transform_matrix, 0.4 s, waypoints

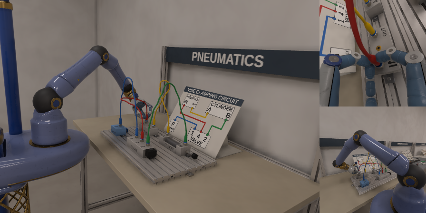R 573 68 89, 16 -80 -58, -55 41 -72, 9, tips 0 -12 131, 18 3 132, -7 -2 127. Base. Camera -73 -1022 461, 54 81 -23, 84 -54 6
matrix: -0.817 -0.554 0.160 0.573 -0.437 0.414 -0.798 0.068 0.376 -0.722 -0.581 0.089; gripper: 0.009; thumb: 0.000 -0.012 0.131; index: 0.018 0.003 0.132; middle: -0.007 -0.002 0.127
base: 0.000 0.000 0.000

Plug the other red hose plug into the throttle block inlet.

matrix: -0.811 -0.564 0.152 0.574 -0.454 0.445 -0.772 0.069 0.368 -0.696 -0.617 0.074; gripper: 0.000; thumb: 0.000 0.003 0.119; index: -0.010 -0.005 0.111; middle: 0.007 -0.005 0.116
